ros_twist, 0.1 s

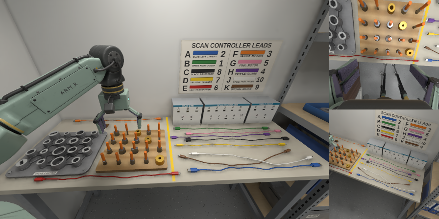R 643 107 191, 0 0 -100, 0 -100 0, 120. Base. Camera 246 -9 490, 86 -10 -49, -11 -99 0

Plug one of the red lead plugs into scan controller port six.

twist: {linear: {x: 0.000, y: 0.000, z: 0.000}, angular: {x: 0.00, y: 0.00, z: 0.00}}
gripper: {position: 0.120}
cmd_vel: {linear: {x: 0.035, y: -0.163}, angular: {z: -0.09}}
